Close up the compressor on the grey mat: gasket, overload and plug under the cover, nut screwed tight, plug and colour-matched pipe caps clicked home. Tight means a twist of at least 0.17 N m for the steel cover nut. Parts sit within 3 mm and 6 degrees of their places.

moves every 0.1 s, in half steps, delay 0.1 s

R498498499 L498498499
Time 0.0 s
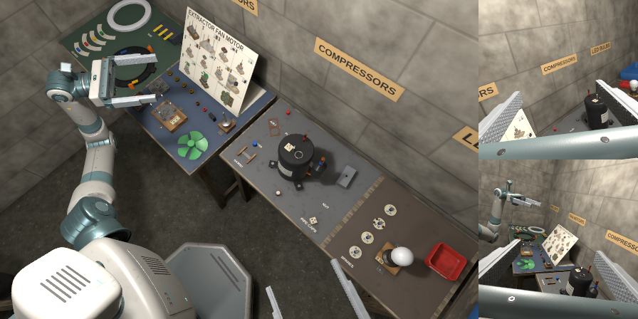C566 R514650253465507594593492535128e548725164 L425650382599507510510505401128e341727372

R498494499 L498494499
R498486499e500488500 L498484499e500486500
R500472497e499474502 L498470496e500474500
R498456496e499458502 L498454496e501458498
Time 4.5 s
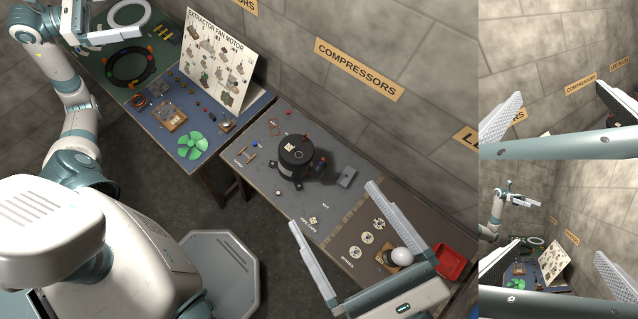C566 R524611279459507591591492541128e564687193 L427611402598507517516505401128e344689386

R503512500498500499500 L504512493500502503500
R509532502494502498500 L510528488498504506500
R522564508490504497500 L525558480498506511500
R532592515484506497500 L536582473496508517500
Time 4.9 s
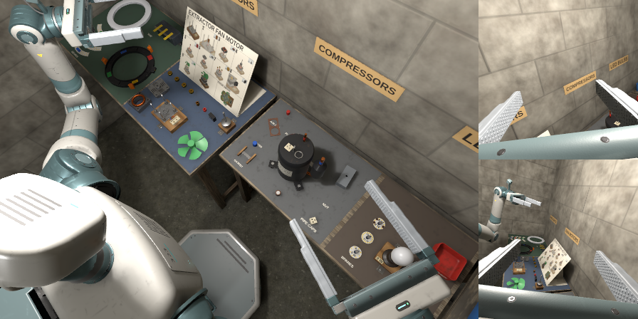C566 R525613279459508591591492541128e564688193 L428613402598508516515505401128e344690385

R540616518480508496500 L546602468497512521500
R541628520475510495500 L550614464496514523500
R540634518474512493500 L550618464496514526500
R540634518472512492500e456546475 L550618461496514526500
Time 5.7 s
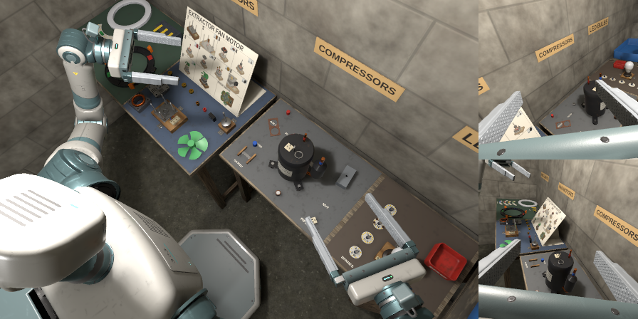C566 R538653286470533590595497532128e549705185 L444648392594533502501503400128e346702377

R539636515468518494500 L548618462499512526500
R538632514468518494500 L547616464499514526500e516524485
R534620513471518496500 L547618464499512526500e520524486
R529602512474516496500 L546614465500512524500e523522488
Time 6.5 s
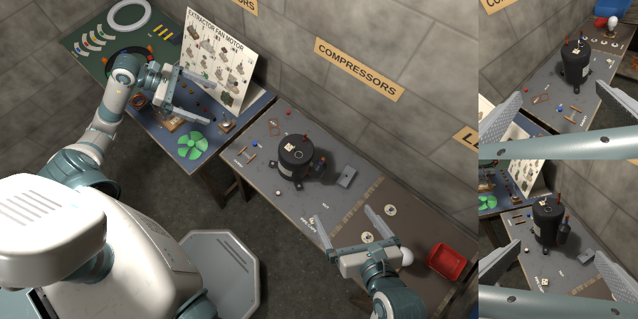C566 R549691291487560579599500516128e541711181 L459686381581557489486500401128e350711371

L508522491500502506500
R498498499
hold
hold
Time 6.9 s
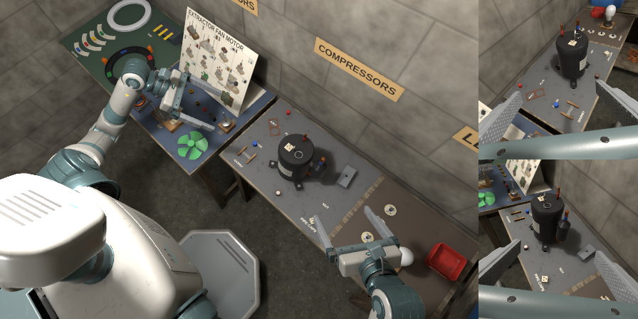C566 R549692291487561578599500516128e541711180 L462692379578561488484500401128e352712371

hold
hold
hold
R497498497 L497496497
R497496497
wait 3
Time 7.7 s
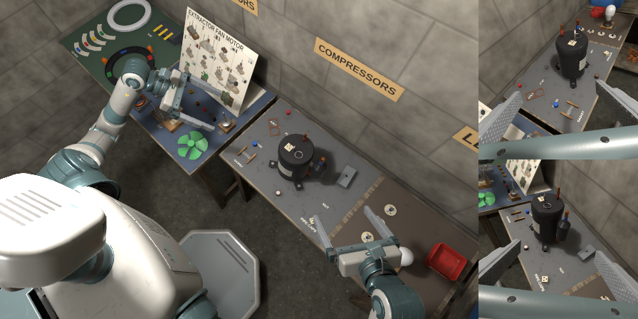C566 R549692291487561578599500516128e541711180 L462692379578561488484500401128e352712371

L506508502500500500478
L518522507502498501500
L540546518500494503500
L557566528502490504500
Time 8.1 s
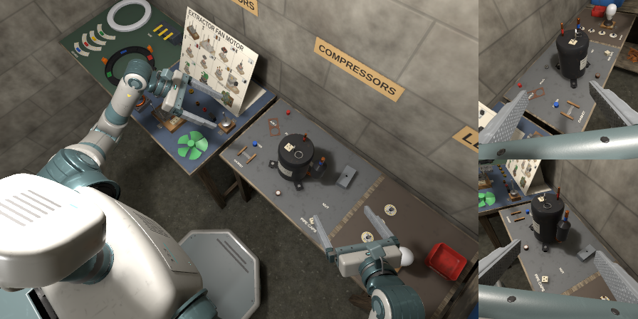C566 R549692291487561578599500516128e541711180 L463694380578561488485500401106e353712371

L571582534500488506500
L576590537502488507500
L580594539500488506500
L580596539500488506500e569540475
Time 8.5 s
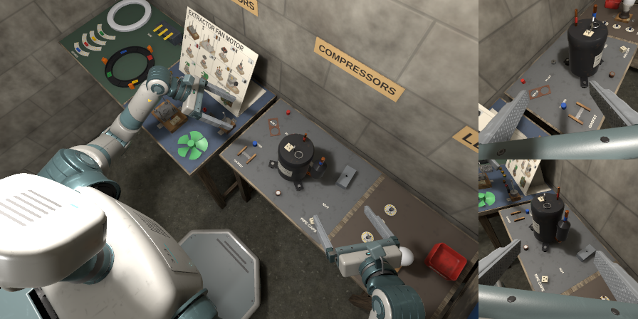C566 R549692291487561578599500516128e541711180 L475708386577564493491500400106e360717368

L580596539500488506500
L580594539502486507500
L580594539503486505500
L580596539502486507500
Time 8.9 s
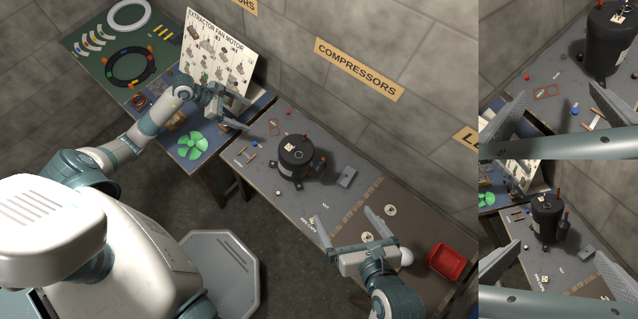C566 R549692291487561578599500516128e541711181 L489724392575567498497499400106e371723365

L580594539502486507500
L578592538500488506500e576520479
L571584534500488506500
L560572531502490504500
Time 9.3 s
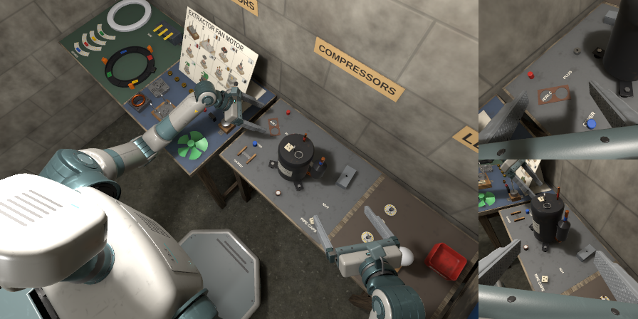C566 R549692291487561578599500516128e541711180 L502739399572569503504499400106e383727362

L543552524502492504500
L528534516502494501500
L513518509
hold
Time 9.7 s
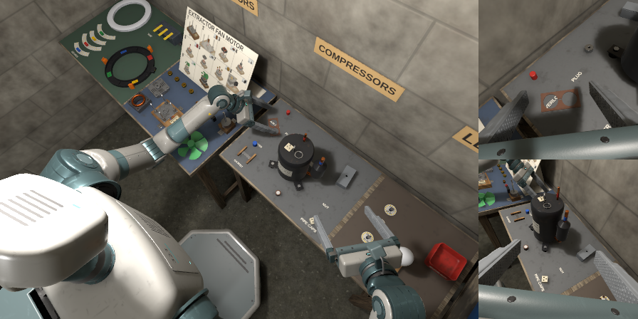C566 R549692291487561578599500516128e541711180 L509748403571571506508500400106e391728360

hold
hold
hold
L503506500
L507518501
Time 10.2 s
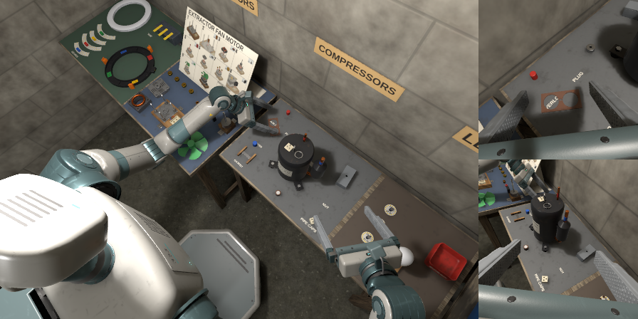C566 R549692291487561578599500516128e541711180 L510749403571571506509500400106e392728359

L514536502
L517550502500502500500
L514556502
L510550501
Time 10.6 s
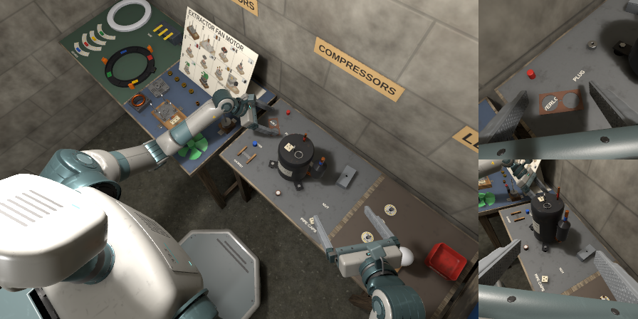C566 R549692291487561578599500516128e541711180 L513756403571571506508500400106e393729358

L503538500
L500528500
L498518499
L498512499
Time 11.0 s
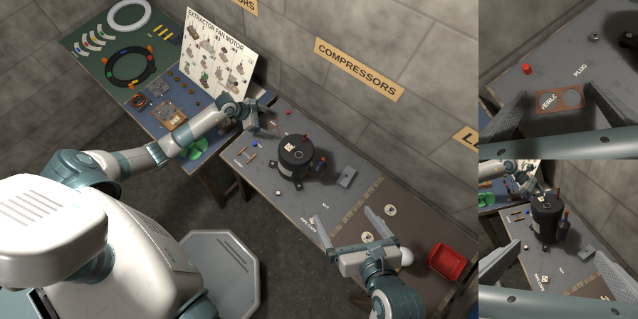C566 R549692291487561578599500516128e541711180 L514762403571571506508500400106e394730357

L498506499
hold
hold
hold
L497500500500500500460
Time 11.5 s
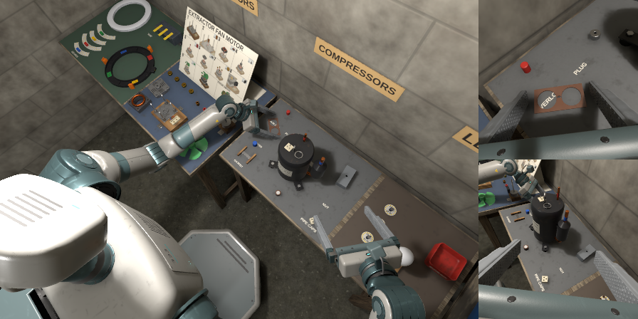C566 R549692291487561578599500516128e541711180 L514763403571570506508500400106e394730356

L497500500500500500460
L498500499500500500460
L498500499500500500490
L498498499500500500490
L498490499500500500490e508500497
L498476499
L498444499500494500500
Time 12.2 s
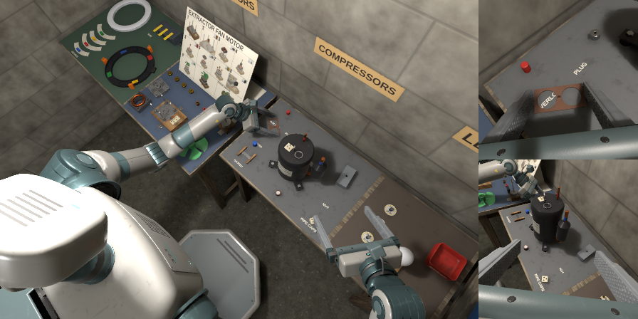C566 R549692291487561578599500516128e541711180 L513763403571571506508500400087e394730356

L498412496500488500500
L498388487500484500500
L498376477501480498500e524498500
L497374466501478498500e534500495
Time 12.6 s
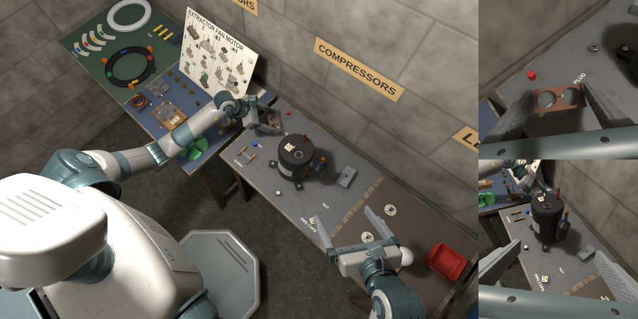C566 R549692291487561578599500516128e541711180 L514749402570571510514500401087e396729357

L497374458501478498500e545500491
L498378451500476500500
L499382443498476499500
L501386435498476499500e563486504
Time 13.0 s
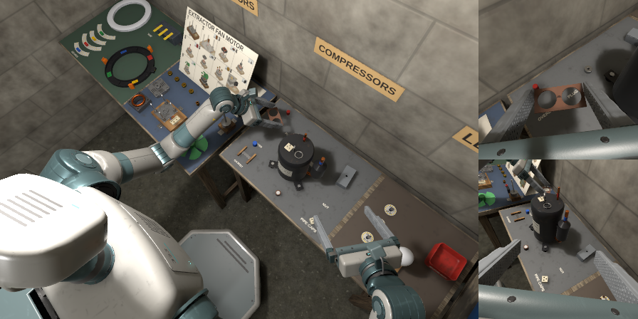C566 R549692291487561578599500516128e541711180 L513731396569570519526501403087e401730356

L502390428500474500500e555470531
L505398420500474500500e552452556
L508406414500472500500e560438568
L516416405500472500500e574424574
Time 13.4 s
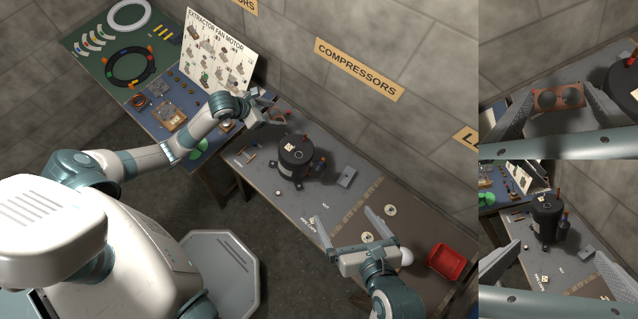C566 R549692291487561578599500516128e541711180 L514711383565570531542501409087e413723362

L521426399499472502500e588402581
L529442396499472502500e600384580
L533458397497470500500e611364577
L538476404497472500500e611340577
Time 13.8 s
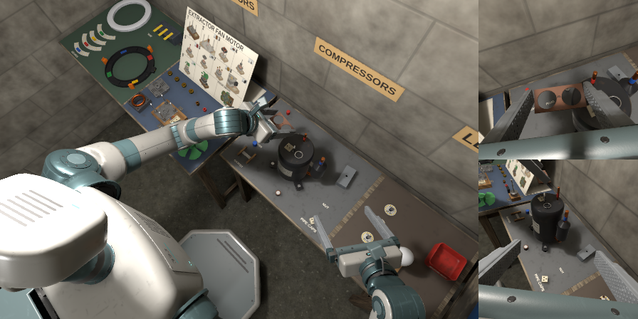C566 R549692291487561578599500516128e541711180 L518700369560570540555501416087e424711371

L538490416497474500500e606324570
L528500440497480503500e585346549
L518506460497486503500e560390525
Le532438512
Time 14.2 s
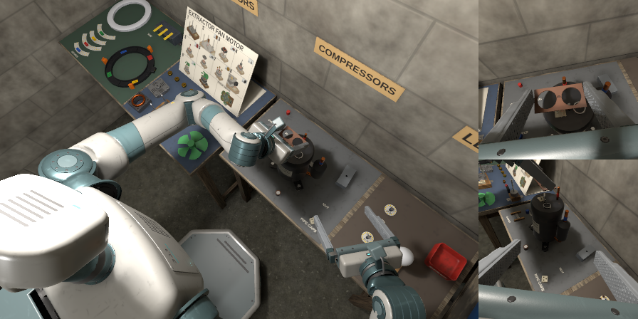C566 R549692291487561578599500516128e541711180 L525697353553569549568500427087e444681383

L502502491
hold
hold
hold
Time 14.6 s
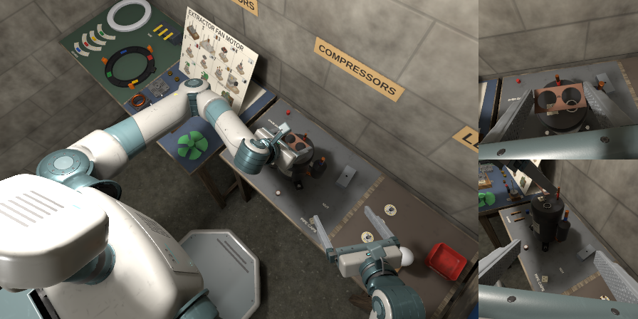C566 R549692291487561578599500516128e541711181 L526698351551570550570500428087e446678384

L498506499499500502500
L498514499e496492507
L496522499e494490510
L496526502e491486513
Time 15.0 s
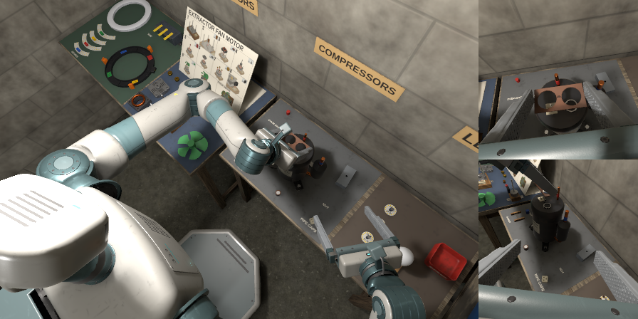C566 R549692291487561578599500516128e541711180 L526699351550571549570500428087e446678384

L496526499499502502500e492486512
L497522500e494486510
L498516499e497484510
L497512500e498484509
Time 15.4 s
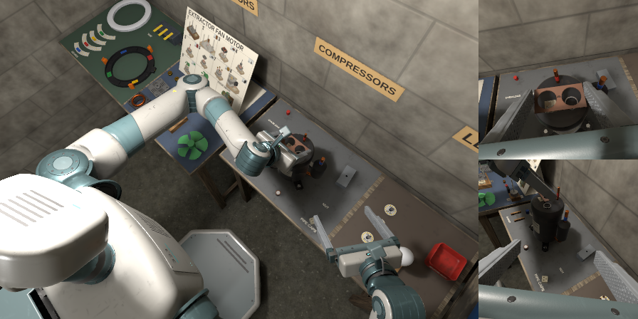C566 R549692291487561578599500516128e541711180 L526704351550571549569500428087e445675386

Le499486507
hold
L496500499
hold
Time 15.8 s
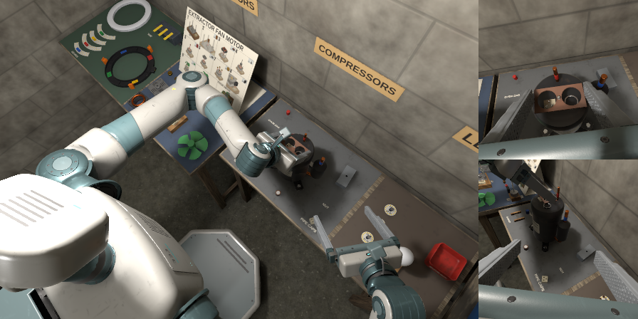C566 R549692291487561578599500516128e541711180 L526705351550572548569500428087e444673387

hold
L497498500
hold
L496498502
hold
L496498502
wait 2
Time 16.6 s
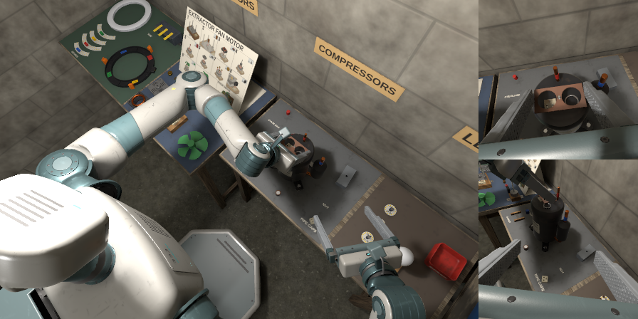C566 R549692291487561578599500516128e541711180 L526705352550572548569500428087e444673387

L497504500e499496502
L497512500e499490504
L497522500e499482507
L497532500e499476510
L497532500e501476508
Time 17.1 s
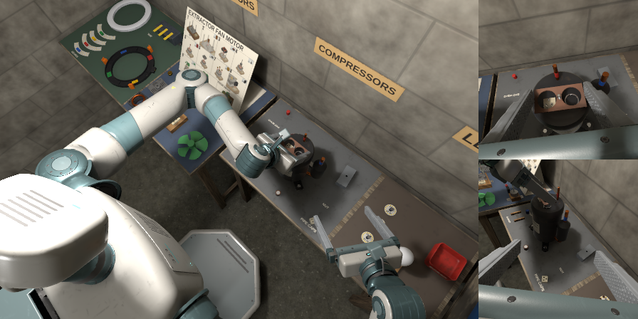C566 R549692291487561578599500516128e541711180 L526708352550571549569501428087e444671388

L497530500e501478508
L497522500e500484506
L497516500e502484504
Le502486504
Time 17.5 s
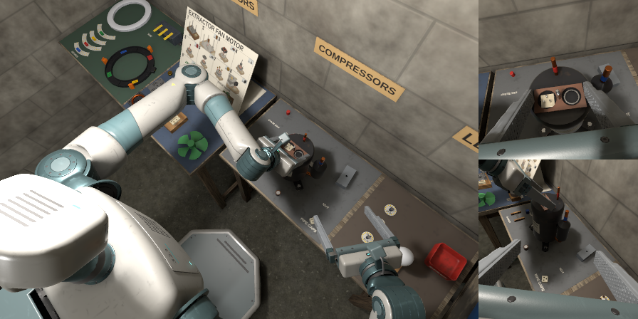C566 R549692291487561578599500516128e541711180 L526713352550571549569500428087e444668389

L497502500
hold
hold
R497498500500500500460 L497500500500500500513
R497498500500500500460
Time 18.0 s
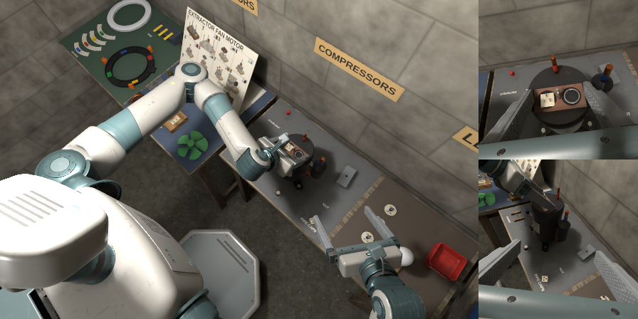C566 R549692291487561578599500516128e541711180 L526713352551571548569500428087e445666389

R497498500500500500460
R497498500500500500460
R497498500500500500460
R497498500501500498485
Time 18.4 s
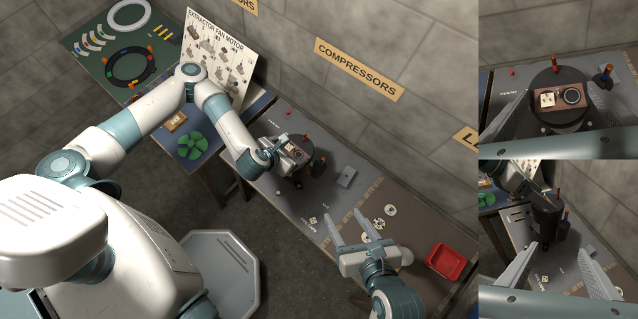C566 R549692291487561578599500516043e541711180 L526713352551571548569500428100e444666389

hold
hold
R496500499 L497498500
R490508505 L498490499e504486501
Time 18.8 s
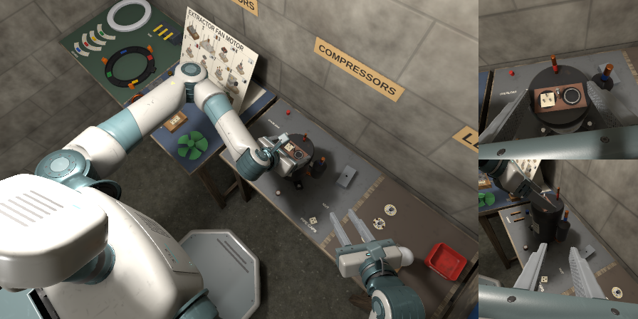C566 R549692291488561579599500516039e541711180 L526713352551571548569500428100e444666389

R481522513 L497478500e506472505
R465544528500498500500 L493452502500506500500e497454516
R451564542498496499500 L485430511500514500500e475442532
R442580553 L469418526500526500500e437436551
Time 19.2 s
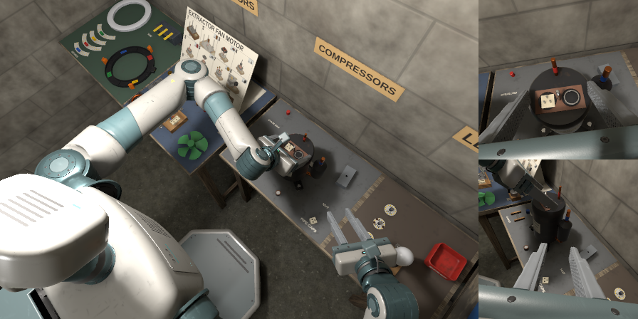C566 R547695293487560579599500516039e538713181 L526711352551571548569500427100e445663390

R435588557498496499500 L453420542501534498500e397432570
R433592559500496500500 L435434557501540498500
R433592559500496500500 L421448567501542496500
R433592559500496500500 L410466571501544496500
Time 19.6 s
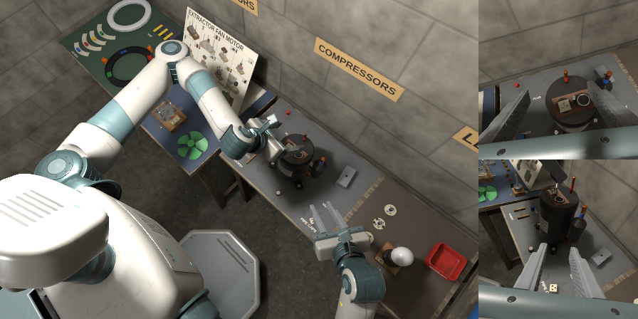C566 R538710302486561578598500518039e529723186 L520698357559571539555500417100e431652400

R435594557498496499500e428550538 L405478571501546496500e274472551
R435594557498496499500e426548540 L399488566502546494500e265474530
R435594557498496499500e428544538 L395494560501544493500e264476508
R435592557500494500500e430538535 L390500551501544493500e268480488
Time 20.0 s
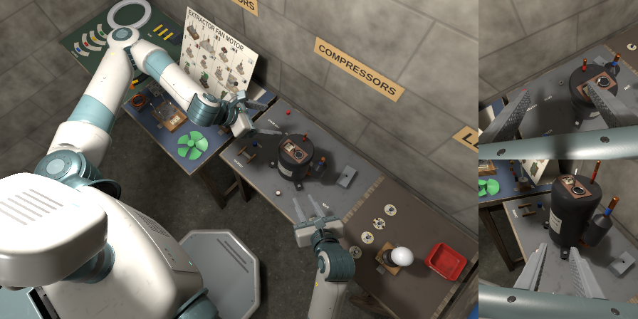C566 R527726312484561577598500521039e517731192 L505694369568569523532500405100e395647410

R436590556 L387504542501544493500e279478468
R443582548500496500500 L383506534501544490500e292474450
R451570542 L384506527499544489500
R464552530498498499500 L394504522499538489500
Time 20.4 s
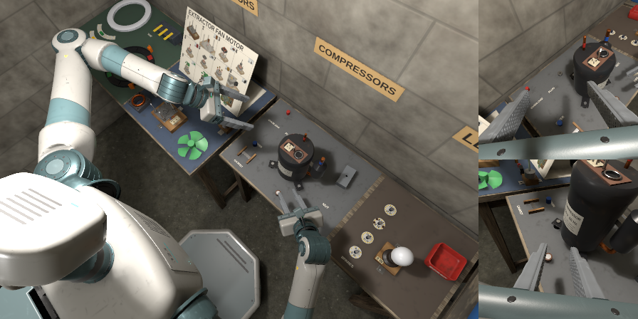C566 R516741321481561577597500524039e505737197 L486695377575566506507500400100e358643406

R476536519 L411500518499532489500
R489518509 L436500510499524492500
L458498506500516494500
L477498502501510498500
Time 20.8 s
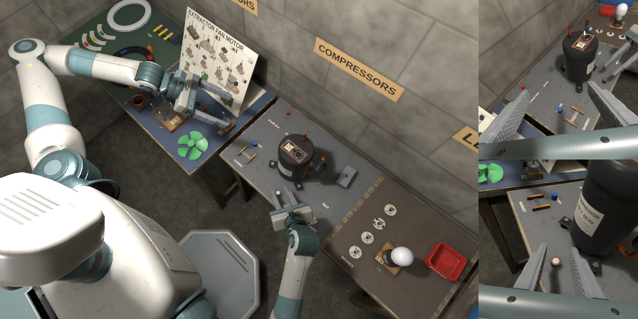C566 R511748326481562576597499524039e500739200 L470695381578562490488500401100e334640396

hold
hold
hold
L498500496500500500500
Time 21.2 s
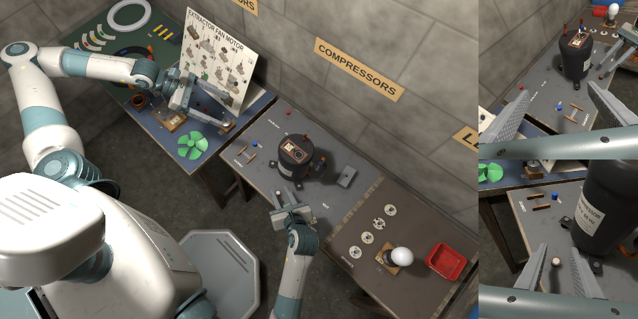C566 R511749326481562576597500524039e500739200 L467695382578561487483500401100e331640394

hold
hold
L501498496
hold
R503500497
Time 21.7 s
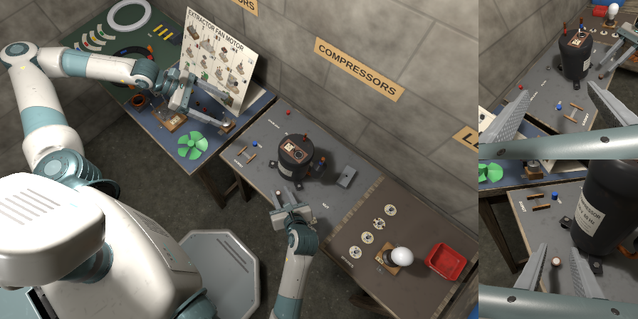C566 R511748326481562576597500524039e500739200 L467696382578561487483500401100e331640393

hold
hold
hold
R499506504
R497516510
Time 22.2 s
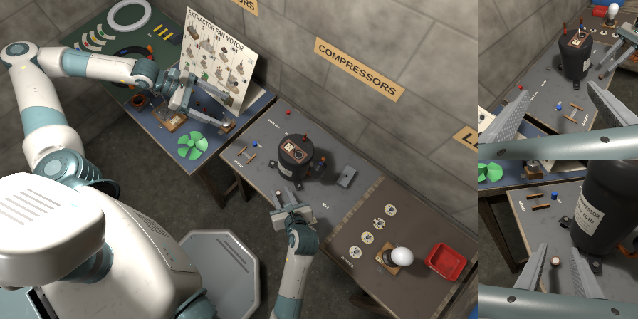C566 R512749326481562576597499524039e500739200 L467696381578561487483500401100e331640394

R496532517
R496546517
R497552513
R498548506
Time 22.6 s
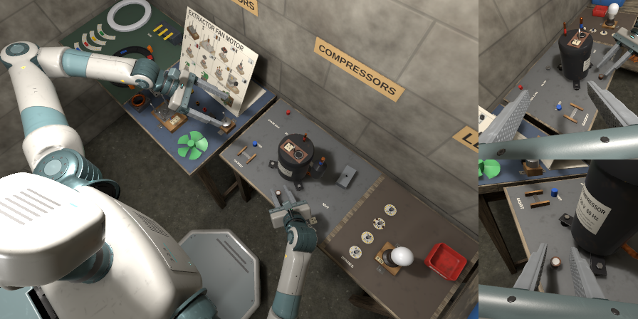C566 R511754329481562576597500525039e499740201 L467696382578561487483500401100e331640394

R500536500
R500524497
R500514497
hold
